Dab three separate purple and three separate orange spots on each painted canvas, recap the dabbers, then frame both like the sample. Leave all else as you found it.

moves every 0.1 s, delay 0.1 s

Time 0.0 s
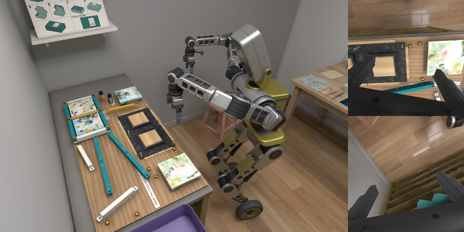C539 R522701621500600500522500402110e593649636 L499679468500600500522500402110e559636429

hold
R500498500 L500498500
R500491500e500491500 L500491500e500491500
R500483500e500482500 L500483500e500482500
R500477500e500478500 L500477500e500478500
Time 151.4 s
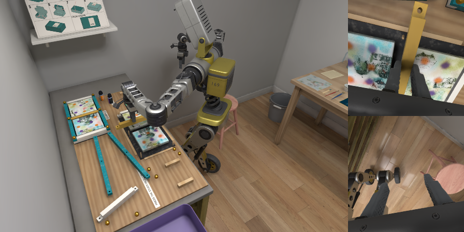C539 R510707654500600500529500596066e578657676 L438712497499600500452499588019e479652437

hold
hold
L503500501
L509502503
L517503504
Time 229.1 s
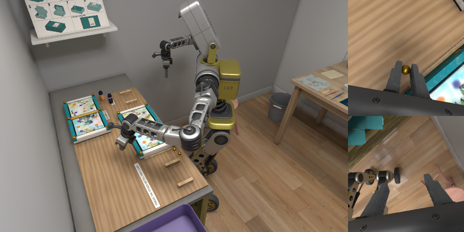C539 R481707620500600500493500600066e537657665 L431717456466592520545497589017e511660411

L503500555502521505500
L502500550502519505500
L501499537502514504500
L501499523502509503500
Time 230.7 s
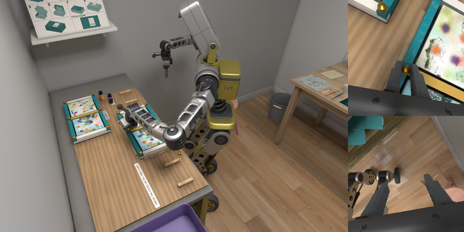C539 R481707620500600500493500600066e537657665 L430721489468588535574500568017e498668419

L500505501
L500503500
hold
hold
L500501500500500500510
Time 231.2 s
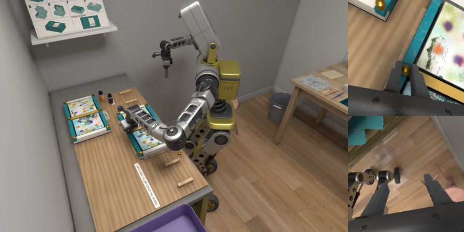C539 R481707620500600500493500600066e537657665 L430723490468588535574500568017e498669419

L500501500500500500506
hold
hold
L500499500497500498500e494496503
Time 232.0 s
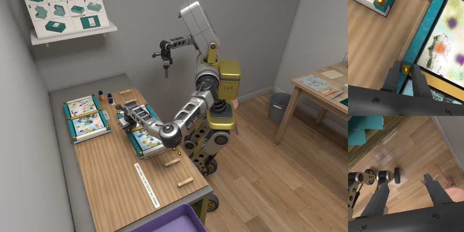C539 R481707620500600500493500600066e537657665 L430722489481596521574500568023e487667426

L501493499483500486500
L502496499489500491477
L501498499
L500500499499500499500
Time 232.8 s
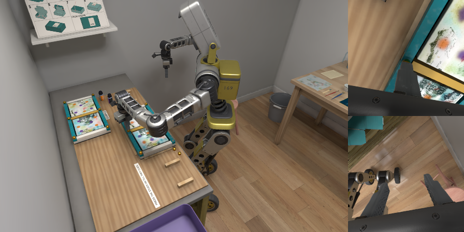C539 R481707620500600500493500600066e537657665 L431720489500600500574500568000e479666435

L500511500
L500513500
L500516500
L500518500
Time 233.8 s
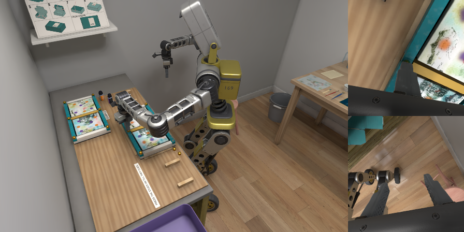C539 R482707620500600500493500600066e537657665 L431721489499600500574501568000e479666435

L500491500
L500477500
L500473501
L500481501
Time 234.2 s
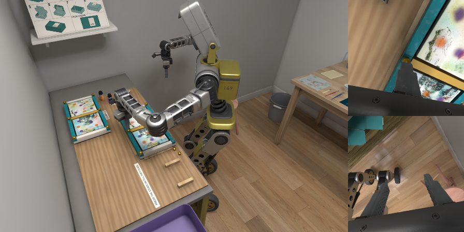C539 R481707620500600500493500600066e537657665 L431714489500600500574500568000e479663435

L500492500
hold
hold
hold
B500500508
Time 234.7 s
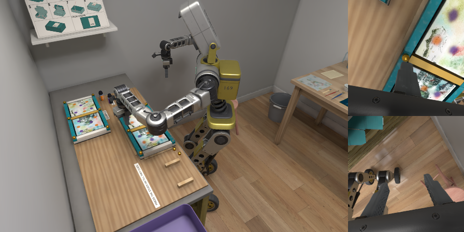C539 R481707620500600500493500600066e537657665 L431712489500600500574500568000e479663435

B500500521
L500500499 B500500536
R499500499 L500500498 B500500549
B500500559
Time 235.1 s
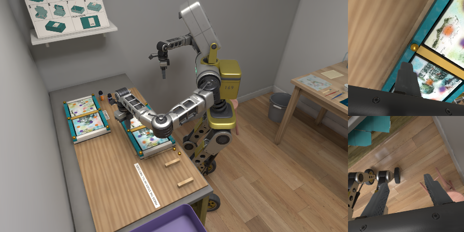C539 R473707612500600500483500599066e524657662 L436712476500600500566500575000e489662428

B500500566
B500500570
B500500571
B500500569
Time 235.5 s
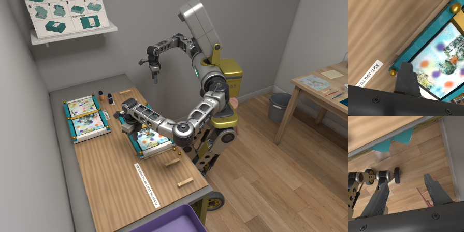C539 R458707593500600500463500593066e498657653 L451712452500600500549500587000e513662416

B500500563
B500500553
B500500541
B500500528
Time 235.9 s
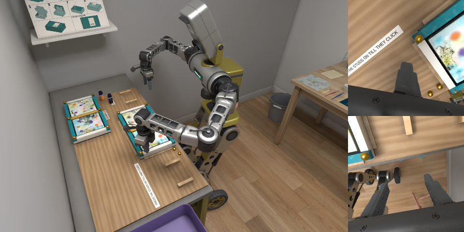C539 R450707576500600500448500585066e479657642 L466712436500600500534500594000e534662411

B500500514
R501500501 L499500501
hold
hold
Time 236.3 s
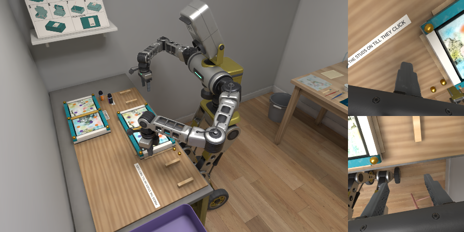C539 R449707574500600500446500584066e477657640 L468712434500600500532500595000e536663410

hold
L508502504500499500535
L517504509500498500500
L530507516500496500500
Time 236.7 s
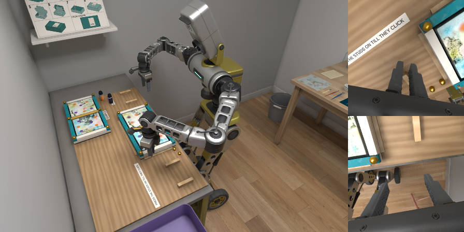C539 R449707574500600500446500584066e477657640 L472713436500600500530500595035e539663409

L541510522500494500500
L548512525500494500500
L550513526500494499500
L546514524501494499500
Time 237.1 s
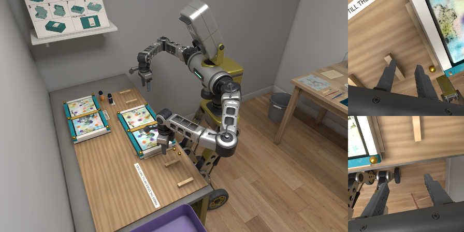C539 R449707574500600500446500584066e477657640 L492718447500600499522501598035e551665406

L540515521501494500500
L527514514
L513511507500498499500
L505507503500499499500
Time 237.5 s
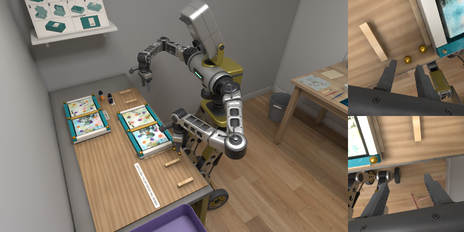C539 R449707574500600500446500584066e477657640 L504723453500600500515500599035e558667406

hold
hold
hold
L499503500
L499508500
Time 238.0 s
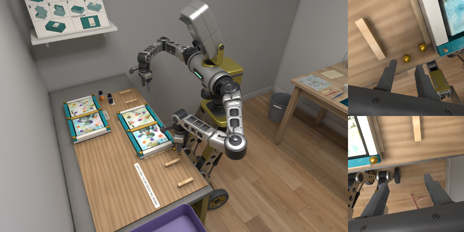C539 R449707574500600500446500584066e477657640 L504724454500600500515500599035e558667406

L499513501
L499516501
L500517500
L500515500
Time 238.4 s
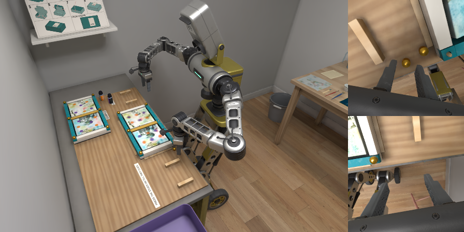C539 R449707574500600500446500584066e477657640 L504730454500600500515500599035e557670406

L500509500
L500505500
hold
hold
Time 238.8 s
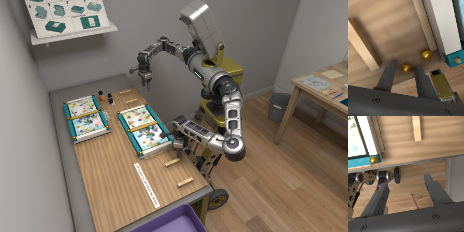C539 R449707574500600500446500584066e477657640 L504734454500600500515500599035e557671406

L500500500500500500465
hold
hold
hold
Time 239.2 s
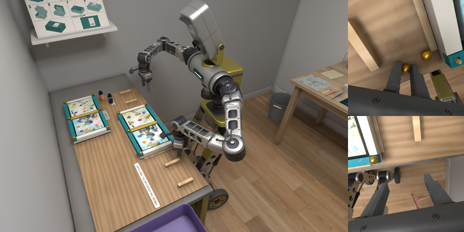C539 R449707574500600500446500584066e477657640 L504734454500600500515500599017e557671406

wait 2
L500494500
L500485501
L499474502500501500500e496488498
L497468505500504500500
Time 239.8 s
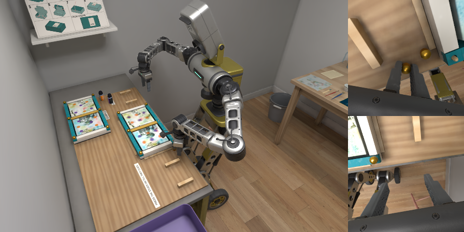C539 R449707574500600500446500584066e477657640 L504729454500600500516500599017e557668406

L491472517500511500500
L484482530500518500500
L478491541500525499500
L475496547500529500500
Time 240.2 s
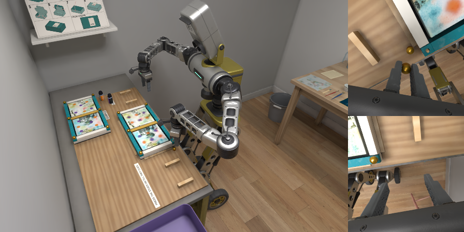C539 R449707574500600500446500584066e477657640 L498719464500600500536500593017e541668409

L474498549500531500500
L474499549500531500500
L473499550501531500500
L474498550501530501500
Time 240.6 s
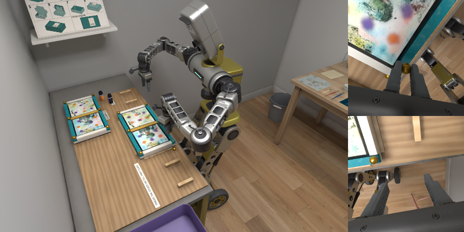C539 R449707574500600500446500584066e477657640 L487718485501600500574500567017e517670424

L475498548500529501500
L477499544500528501500
L482499533501521500500
L489499521501513500500
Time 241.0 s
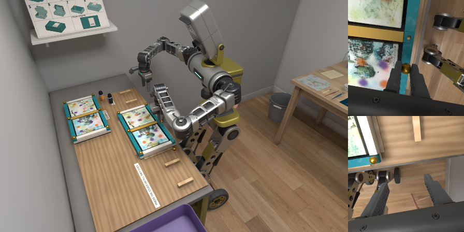C539 R449707574500600500446500584066e477657640 L476718505500600499596500529017e503669440

L495500510501506500500
hold
hold
hold
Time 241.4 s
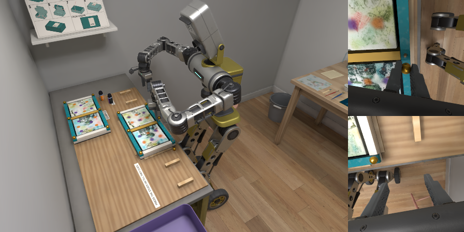C539 R449707574500600500446500584066e477657640 L474718509501600500598499522017e502669443

L499502502
L497506504500500501500
L496510505
L497511505
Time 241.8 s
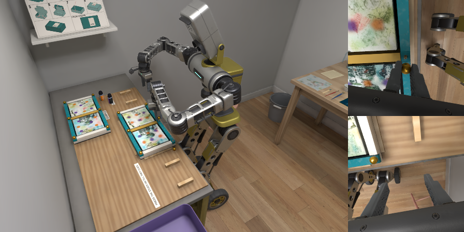C539 R449707574500600500446500584066e477657640 L473719510500600500598500522017e501670444

L498511504
L499510502
L500507500
L500504499
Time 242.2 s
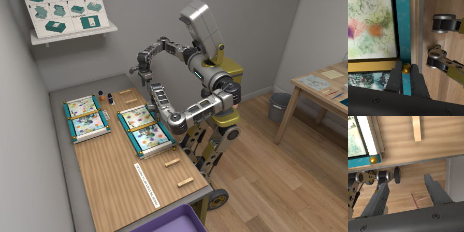C539 R449707574500600500446500584066e477657640 L472724511500600500598500522017e501672445

hold
L500500500499500500500
hold
hold
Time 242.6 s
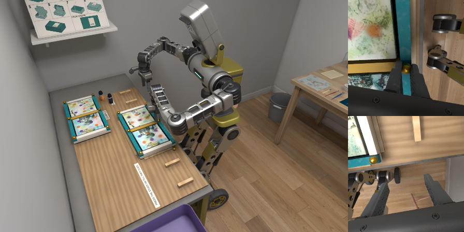C539 R449707574500600500446500584066e477657640 L472725511500600500598500522017e501672445

L500500500500500500510
L500500500500500500506
hold
hold
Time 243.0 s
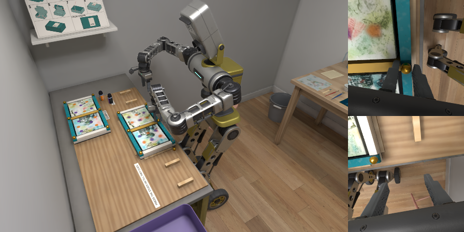C539 R449707574500600500446500584066e477657640 L472725511500600500598500522023e501672445

L500498500
L500494500
L500490500
L500489500
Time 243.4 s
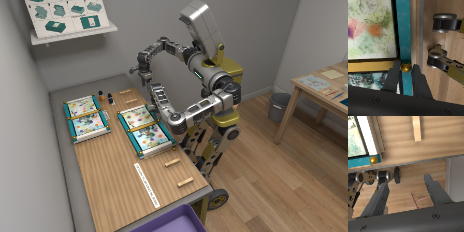C539 R449707574500600500446500584066e477657640 L472722511500600499598501522023e501671445

L500492500
hold
hold
L501500500500500500477
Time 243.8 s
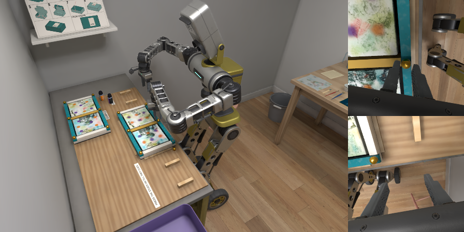C539 R449707574500600500446500584066e477657640 L472720511500600500598501522023e501670445

hold
hold
hold
L499501500
L499503500
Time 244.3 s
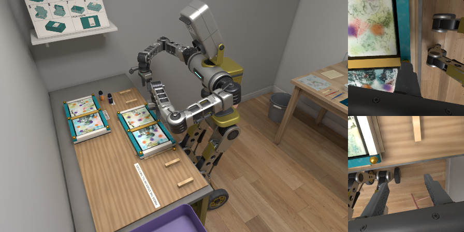C539 R449707574500600500446500584066e477657640 L473720511500600500598501522000e501670445

L500505500
L500509500
L500512500
L500515500
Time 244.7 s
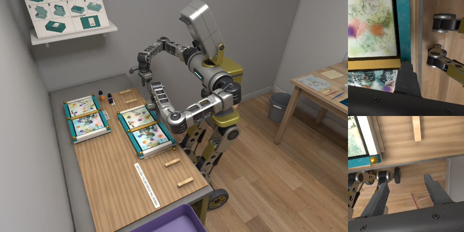C539 R449706574500600500446500584066e477657640 L472721511499600500598501522000e501670445

L500517499
L500518499
L500519499
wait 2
L500512499
L500504499
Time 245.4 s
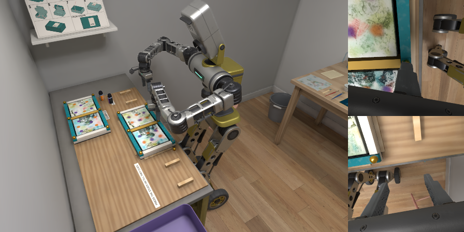C539 R449707574500600500446500584066e477657640 L472721511499600500598501521000e501670445

L501488499
L502471496500499500500
L507468486500495500500
L512477474500492500535
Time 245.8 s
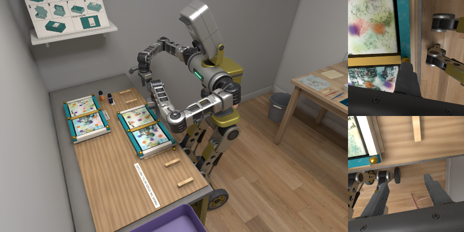C539 R449707574500600500446500584066e477657640 L473714510500600500597500523000e501666442

L518488462500489500500
L522496453500485500500
L525500449500484500500
L525501449500484500500
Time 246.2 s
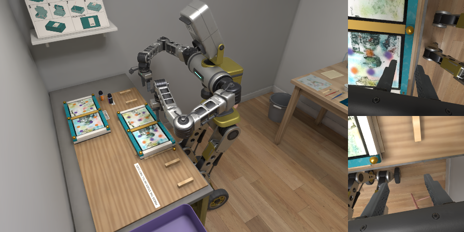C539 R449707574500600500446500584066e477657640 L482709492499600500591501541035e514665425

L525501449500485499500
L524502450500485499500
L521506455500486499500
L518513463500489499500
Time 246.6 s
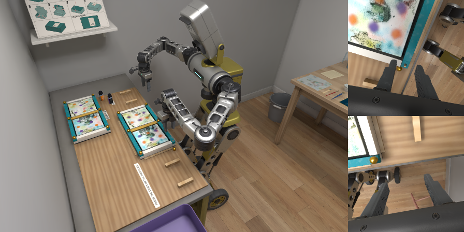C539 R449707574500600500446500584066e477657640 L493710470499600500579500561035e537665410

L511523477499493500500
L505532489499497500500
L502528497
L500519499
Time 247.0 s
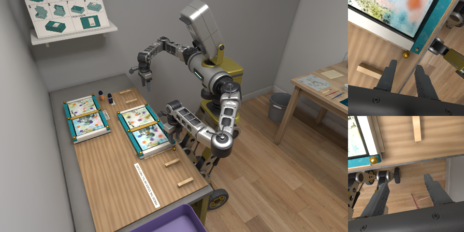C539 R449707574500600500446500584066e477657640 L497720461500600500573500568035e546669408

L500510500
hold
hold
L500500500500499500500
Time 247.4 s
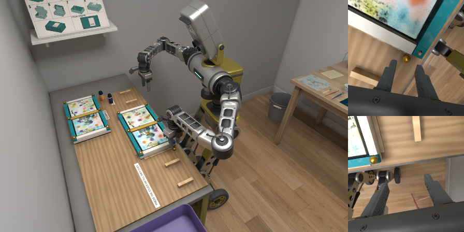C539 R449707574500600500446500584066e477657640 L497724461500600500573500568035e546670408

hold
hold
L500503501
L499508501e499500500
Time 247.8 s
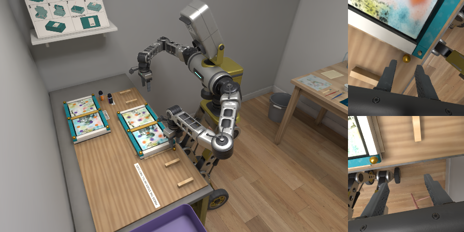C539 R449707574500600500446500584066e477657640 L497724461500600500573500569035e546670408

L499513501
L499516501
L500517501
L500514501
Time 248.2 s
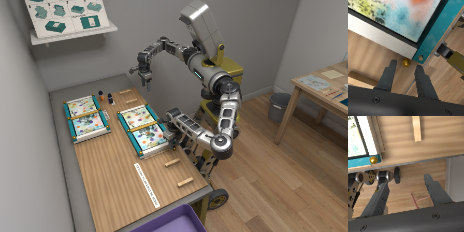C539 R449707574500600500446500584066e477657640 L497729462500600500573500569035e545671409

L500510501
L500505500
L499502500
hold
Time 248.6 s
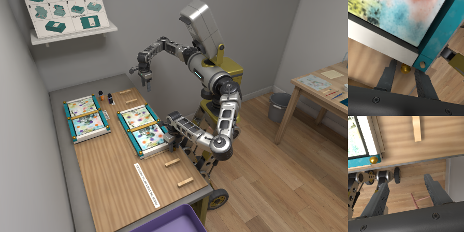C539 R449707574500600500446500584066e477657640 L497734462500600500573500569035e546673409

hold
L500500500500500500465
hold
hold
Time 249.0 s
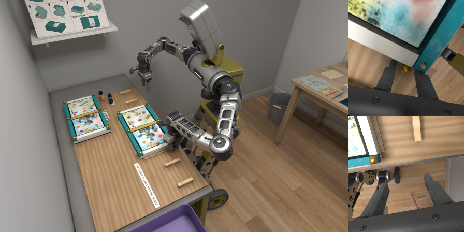C539 R449707574500600500446500584066e477657640 L497734462500600500573500569017e545673409

hold
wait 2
L500495500
L500489500
L500479500
